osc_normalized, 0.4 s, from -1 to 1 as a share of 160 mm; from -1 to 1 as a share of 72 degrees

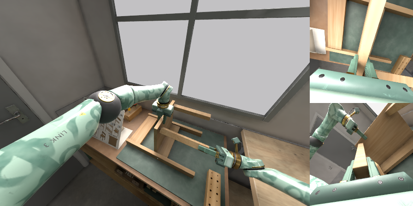R 415 -203 259, 40 91 0, 73 -32 -61, 32. L 561 -11 275, 0 0 -100, -41 -91 0, 20. Base. Head 3 36. Camera 121 5 733, 80 5 -59, 6 -100 0

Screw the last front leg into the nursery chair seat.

[0.006, 0.002, 0.000, 0.270, 0.601, -0.002, 1.00, 0.000, 0.000, 0.000, 0.000, 0.000, 0.000, 1.00, 0.000, 0.000, 0.000, 0.000, 0.000]
